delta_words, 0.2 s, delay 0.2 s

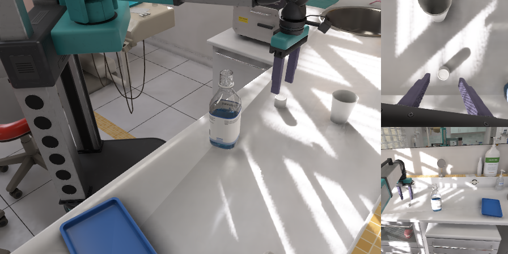R 258 516 854, 0 100 0, -67 0 -74, 71. Camera 596, -2 62 79, 100 4 0

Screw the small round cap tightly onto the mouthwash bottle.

R down 9 tipaway 0 close 6
